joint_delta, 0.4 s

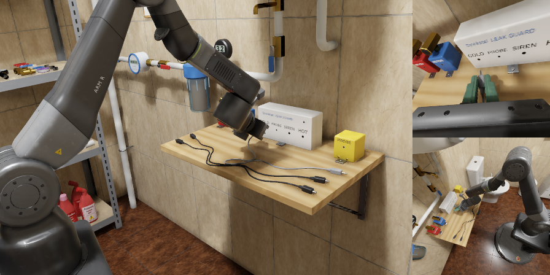R joints -6 48 81 97 25 87, 706 173 52, 68 49 -54, 39 -87 -31, 12. Torso joints 345. Base. Camera 102 -662 445, 43 83 -37, 87 -49 -8

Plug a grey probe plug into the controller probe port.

R506507484564427513488 B500500500
